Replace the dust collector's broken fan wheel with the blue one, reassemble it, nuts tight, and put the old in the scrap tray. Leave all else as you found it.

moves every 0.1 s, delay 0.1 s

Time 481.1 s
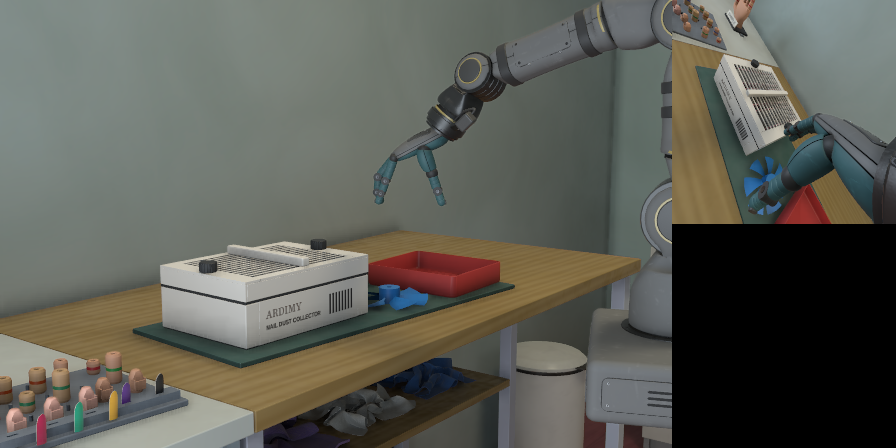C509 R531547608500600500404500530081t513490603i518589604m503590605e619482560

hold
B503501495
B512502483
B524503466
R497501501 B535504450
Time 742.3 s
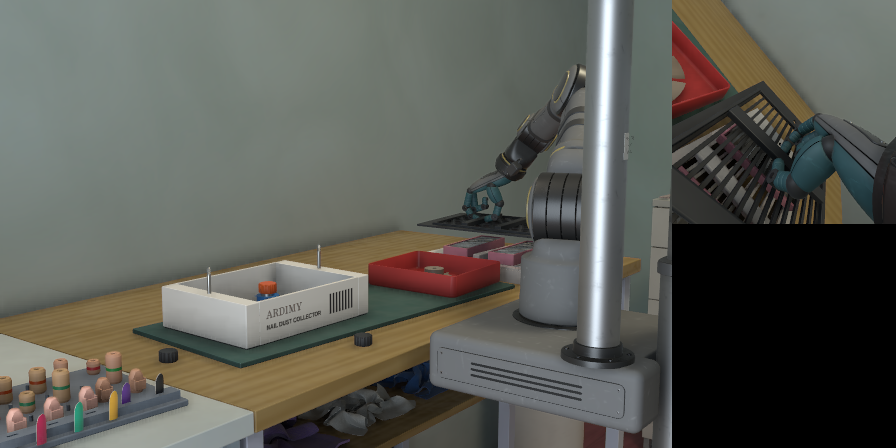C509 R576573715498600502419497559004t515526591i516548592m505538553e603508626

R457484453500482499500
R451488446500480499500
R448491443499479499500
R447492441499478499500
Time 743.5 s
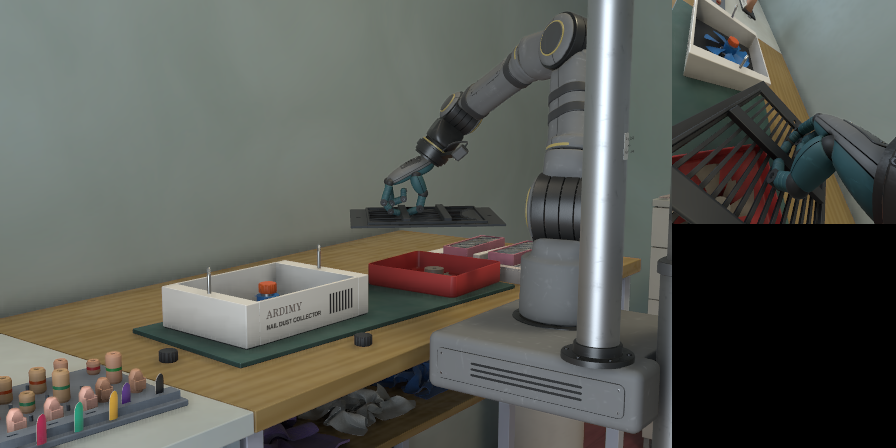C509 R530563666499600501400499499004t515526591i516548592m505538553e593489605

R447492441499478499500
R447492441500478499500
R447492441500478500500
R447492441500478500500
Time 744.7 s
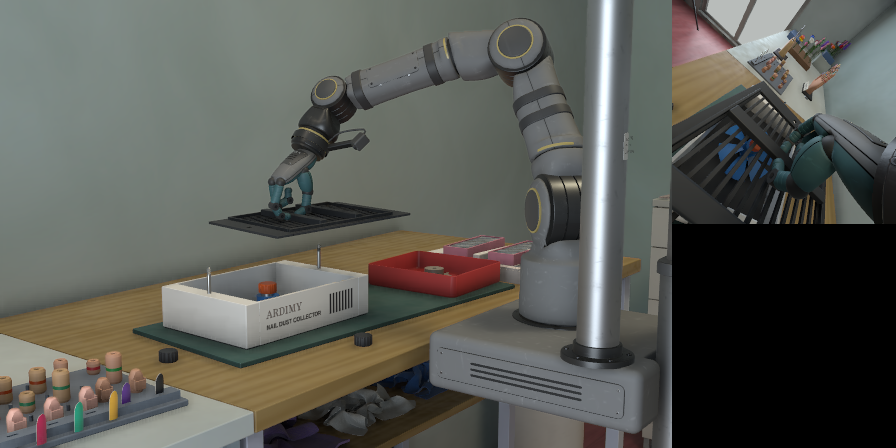C509 R481557614501600501424502435004t515526591i516548592m505538553e573492609

R461505456500484500500
R469512466500488500500
R480517477500492500500
R488517487500495500500
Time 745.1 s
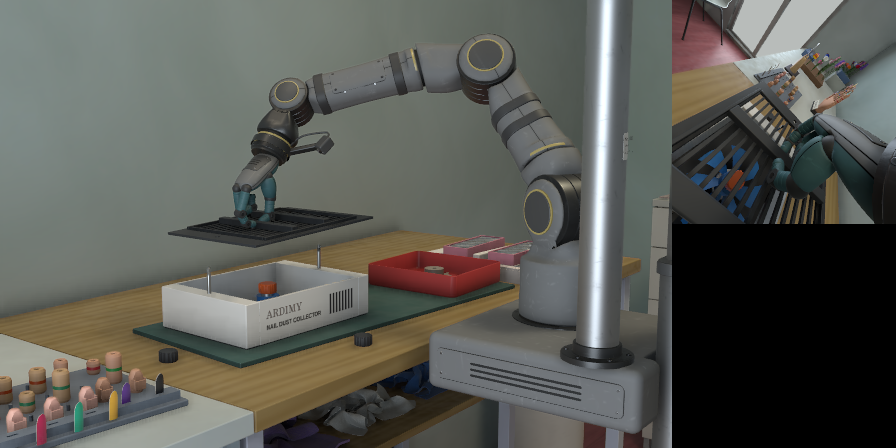C509 R469558601502600501436502424004t515526591i516548592m505538553e561497612

R495513494
hold
hold
hold
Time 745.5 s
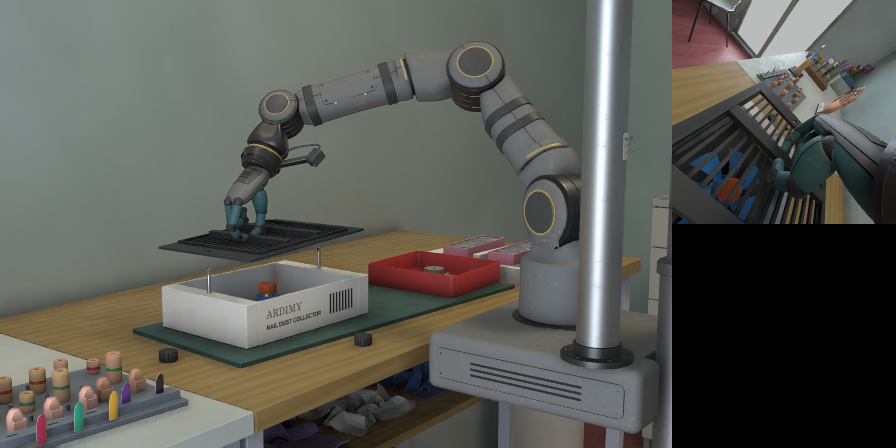C509 R467562598502600501438502421004t515526591i516548592m505538553e557500613

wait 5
R501498501
hold
hold
hold
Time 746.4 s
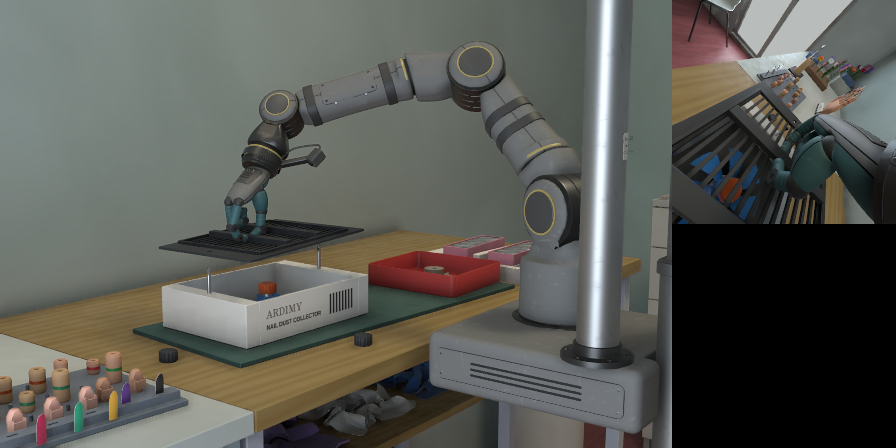C509 R467562599501600501438502422004t515526591i516548592m505538553e557500613

hold
R500501501500501500500
R501502500
R501504500500502500500
R501505500499502500500
R501506500499503501500
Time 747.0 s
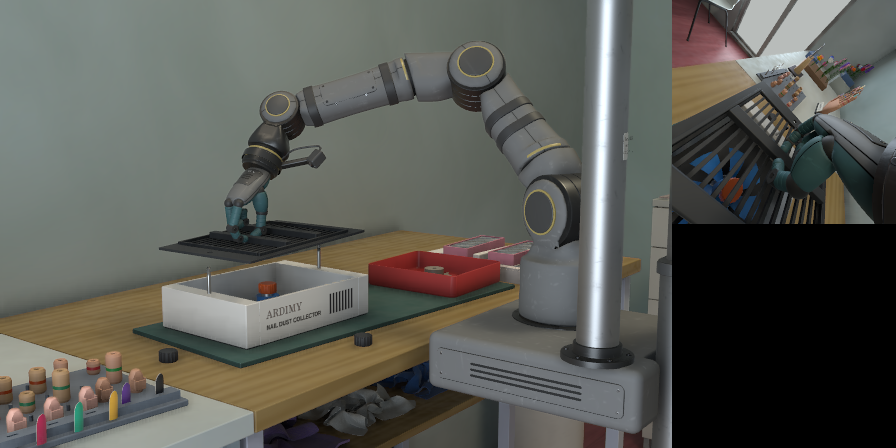C509 R467563599501600501437502422004t515526591i516548592m505538553e557500613

R501507500499504501500
R501506500499504501500
R501505500499503501500
R501504500499503501500
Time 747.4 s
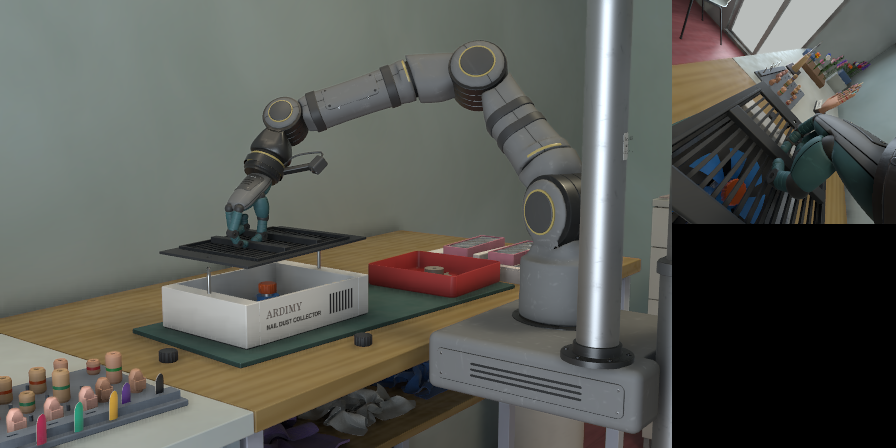C509 R467565598501600500435501424004t515526591i516548592m505538553e558500613

hold
hold
hold
hold
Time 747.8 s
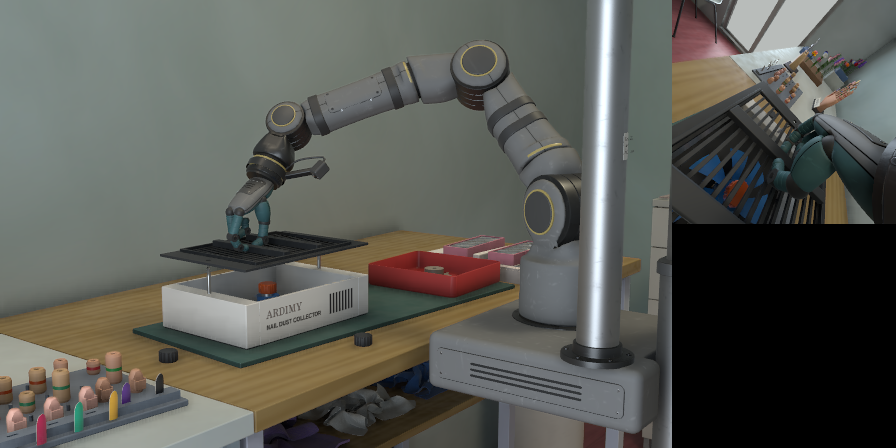C509 R468566598500600499433499426004t515526591i516548592m505538553e559500613

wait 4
R500500500
R500501500t503521486
R500502500
R501502500
R501503501
R501505501
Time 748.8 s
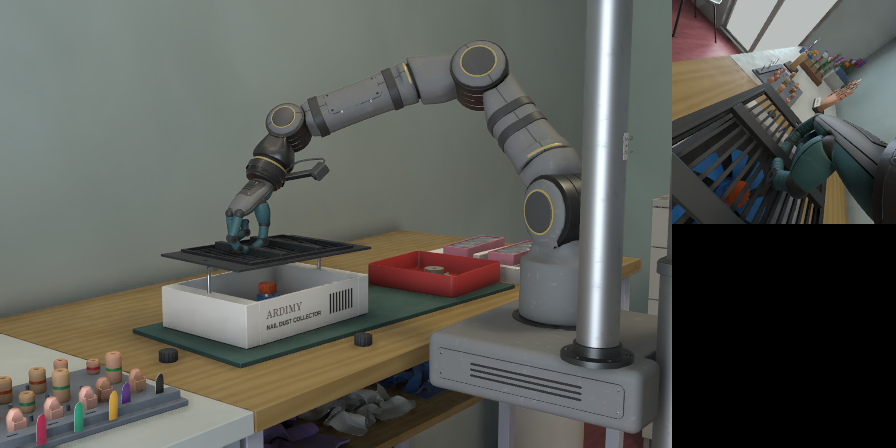C509 R468567598500600499433499426004t516526591i516548592m505538553e558500613

R501506501
R500507500
hold
hold
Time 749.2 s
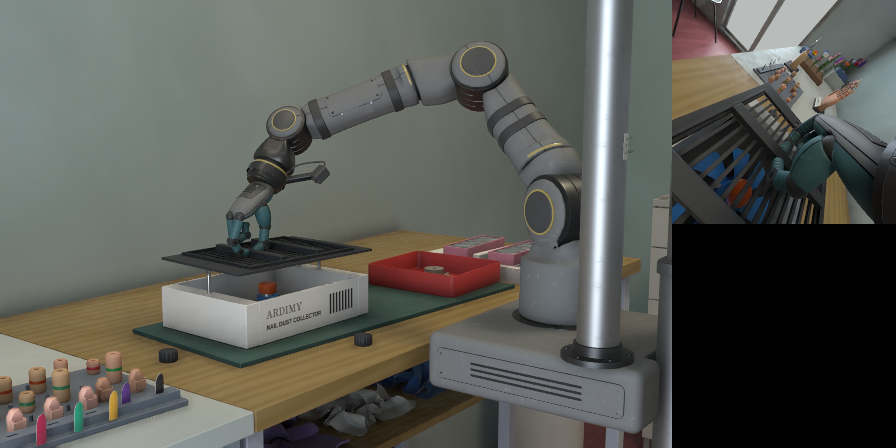C509 R468568598499600499433499426004t516526591i516548592m505538553e558500614

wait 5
R500502500
R500499500
R500495500
R500492500
R500490501
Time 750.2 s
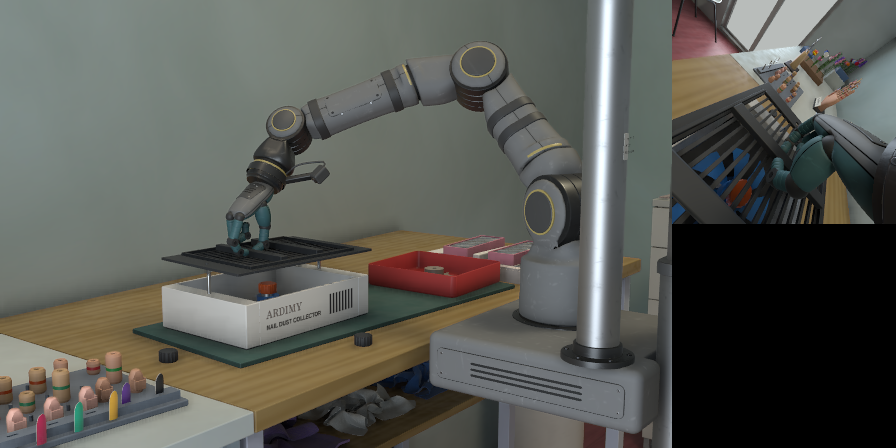C509 R468568598500600499433499426004t516526591i516548592m505538553e558500614

R501491501
hold
hold
hold
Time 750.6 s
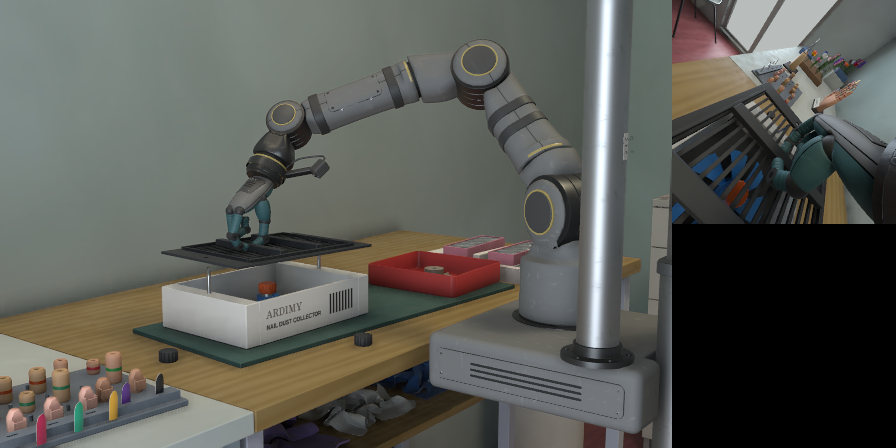C509 R468566598500600499433499426004t516526591i516548592m505538553e559499613

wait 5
R500500501500499500500
R500500501500498500500
R500501500500497500500
R500501500501496499500
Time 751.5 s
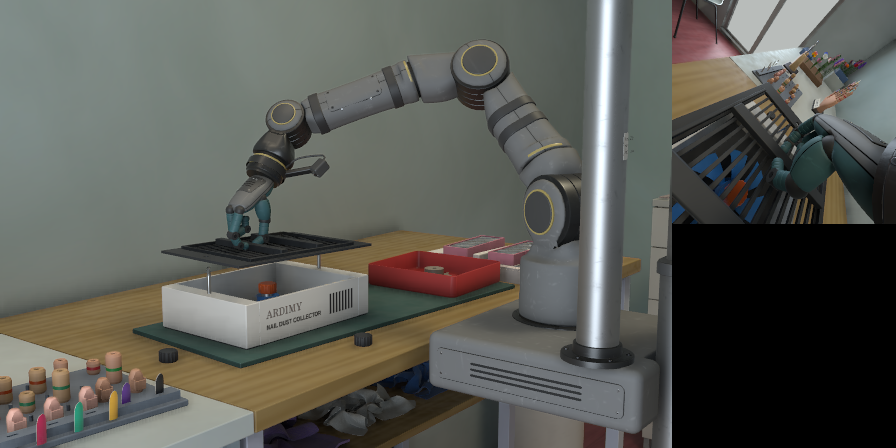C509 R468565598500600499434499425004t516526591i516548592m505538553e559500613

R500501500501496499500
R500501500501496499500
R500500501501496500500
R500500501
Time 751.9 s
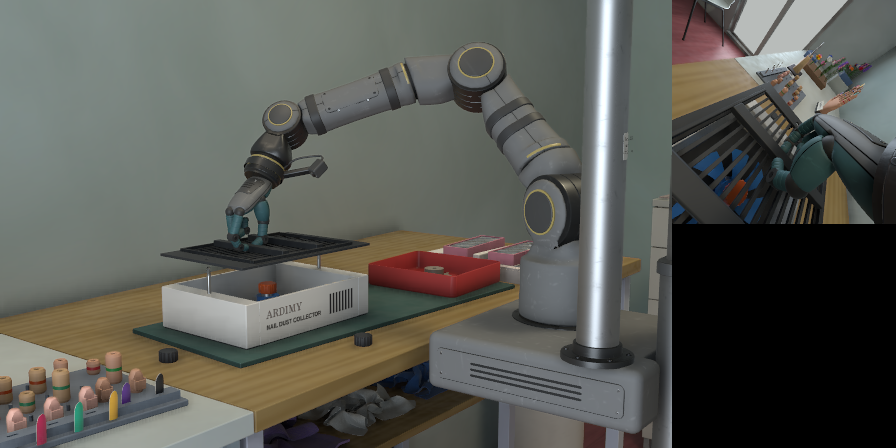C509 R468566598500600500437500423004t516526591i516548592m505538553e558500614

Rt501521486
hold
R501499500500499500500
hold
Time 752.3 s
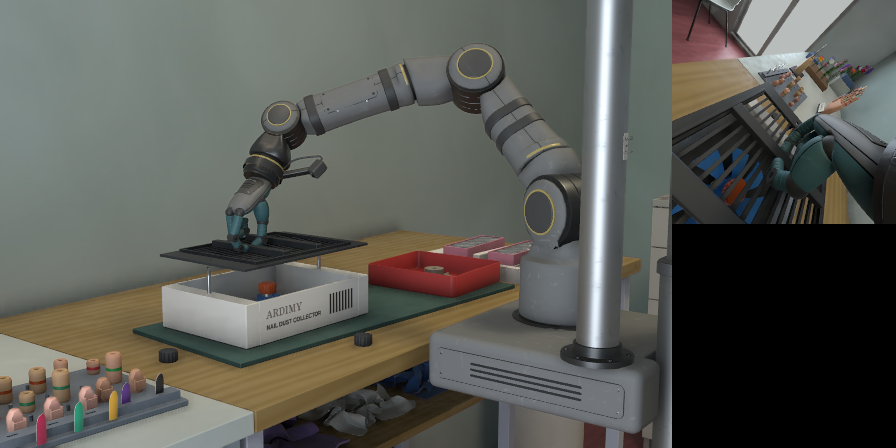C509 R467566598500600501438500421004t516526591i516548592m505538553e557501614

hold
hold
hold
R500500501
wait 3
R501500500
R501501500500501500500
hold
